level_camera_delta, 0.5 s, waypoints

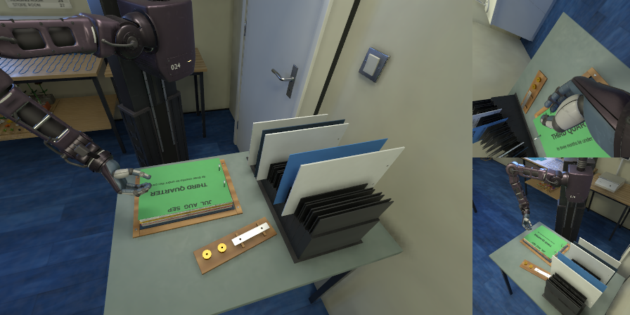R -220 483 386, 99 9 13, 1 79 -62, 13, tips 12 26 104, 18 52 105, 4 52 105, -11 53 102, -23 54 92. Base. Camera 660, 4 70 72, 100 -6 0

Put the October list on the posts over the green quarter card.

R631449523457482485499t501499500i500500500m500500500l500501500 B500500500
